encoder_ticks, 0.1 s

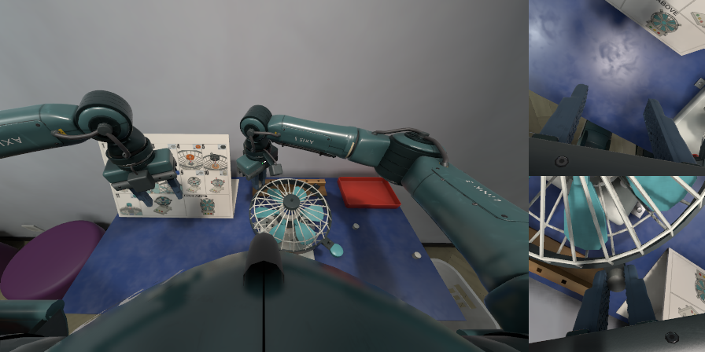R joints 76 10 -83 85 -104 93 29, 456 16 968, 1 0 -100, -70 72 0, 17. L joints 99 64 -97 127 -86 88 -98, 352 240 1040, -1 0 -100, 32 -95 -1, 57. Torso joints 461. Base. Head 0 48. Camera 106 0 1388, 67 0 -74, 0 -100 0
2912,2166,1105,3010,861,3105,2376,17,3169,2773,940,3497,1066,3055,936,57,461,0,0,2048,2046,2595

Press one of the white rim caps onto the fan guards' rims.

2897,2162,1092,2995,851,3090,2368,0,3169,2771,940,3491,1068,3056,932,57,460,0,0,2048,2046,2595
